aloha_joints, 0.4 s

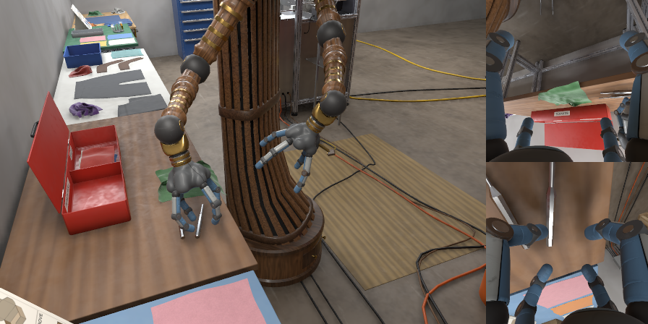R joints -32 -37 92 86 54 -75 -54, 134 -823 910, 35 -8 -93, 92 -18 36, 83, tips 0 -52 177, 50 0 177, 0 51 177, -50 0 177. L joints -54 48 -37 35 63 -77 -139, 245 -494 943, -53 -20 -82, 79 -46 -40, 195, tips 0 109 179, 110 0 179, 0 -110 179, -110 0 179. Torso joints 602. Base. Camera 654 -1505 1599, -42 75 -51, 88 47 -3
[-0.938, 0.830, -0.640, 0.609, 1.092, -1.343, -2.423, 1.00, 0.000, 0.109, 0.179, 0.110, 0.000, 0.179, 0.000, -0.110, 0.179, -0.110, 0.000, 0.179, -0.550, -0.652, 1.610, 1.495, 0.941, -1.302, -0.944, 0.43, 0.000, -0.052, 0.177, 0.050, 0.000, 0.177, 0.000, 0.051, 0.177, -0.050, 0.000, 0.177, 0.602, 0.000, 0.000, 0.000]

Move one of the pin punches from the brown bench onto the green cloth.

[-0.938, 0.831, -0.640, 0.608, 1.092, -1.343, -2.424, 1.00, 0.000, 0.109, 0.179, 0.110, 0.000, 0.179, 0.000, -0.110, 0.179, -0.110, 0.000, 0.179, -0.558, -0.675, 1.589, 1.518, 0.904, -1.342, -0.899, 0.42, 0.000, -0.051, 0.178, 0.048, 0.000, 0.178, 0.000, 0.049, 0.178, -0.048, 0.000, 0.178, 0.602, 0.000, 0.000, 0.000]
